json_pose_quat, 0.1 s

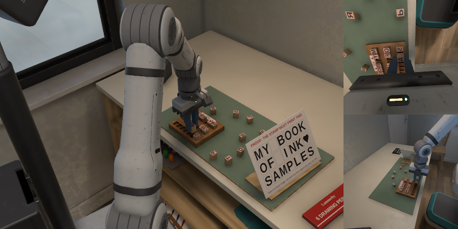R 408 332 77, 0 0 -100, -99 -15 0, 18. Camera -80 -481 876, 36 70 -62, 86 -51 -8
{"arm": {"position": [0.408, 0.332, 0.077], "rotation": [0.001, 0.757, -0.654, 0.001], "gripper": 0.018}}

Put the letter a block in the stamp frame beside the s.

{"arm": {"position": [0.409, 0.332, 0.074], "rotation": [0.000, 0.757, -0.654, 0.001], "gripper": 0.000}}
